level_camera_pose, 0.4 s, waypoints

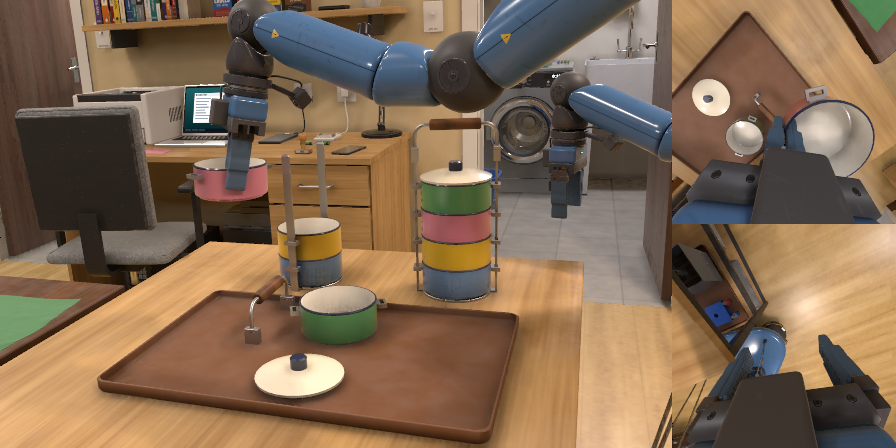R 439 367 1380, 0 100 0, 54 0 84, 94. L -159 211 1029, -20 98 -8, -31 1 95, 7. Base. Camera 436, -1 27 96, 100 5 0
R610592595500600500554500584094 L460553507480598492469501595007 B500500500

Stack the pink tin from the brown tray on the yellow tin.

L460541526482598489449500586000
